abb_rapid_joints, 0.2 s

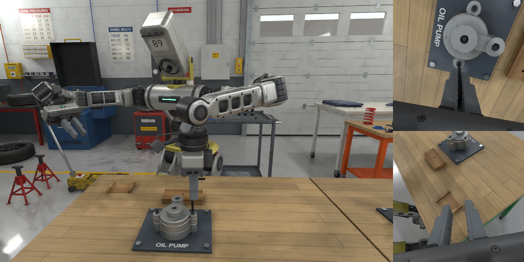R joints 86 55 -74 94 -53 70 -53, 470 -131 212, 0 77 -64, 100 0 0, 21. L joints 109 54 -113 86 -78 84 -35, 491 330 115, 0 0 -100, -90 -44 0, 5. Torso joints 342. Base. Camera 911 562 404, -85 -45 -26, -47 88 -1
T_ROB_R: MoveAbsJ [85.5,54.5,-74.3,94.3,-52.8,70.1,-53.4], vmax, fine, tool0;
T_ROB_R: g_MoveTo 20.5;
T_ROB_L: MoveAbsJ [109.5,54.1,-113.1,86.3,-78.3,83.7,-34.7], vmax, fine, tool0;
T_ROB_L: g_MoveTo 4.6;
Set_torso [341.6];
Set_base [0.0,0.0,0.0];

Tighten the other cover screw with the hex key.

T_ROB_R: MoveAbsJ [85.7,54.5,-74.2,94.2,-52.7,70.2,-53.3], vmax, fine, tool0;
T_ROB_L: MoveAbsJ [109.6,53.8,-113.2,85.9,-78.1,83.7,-61.3], vmax, fine, tool0;
T_ROB_L: g_MoveTo 0.0;
Set_torso [340.0];
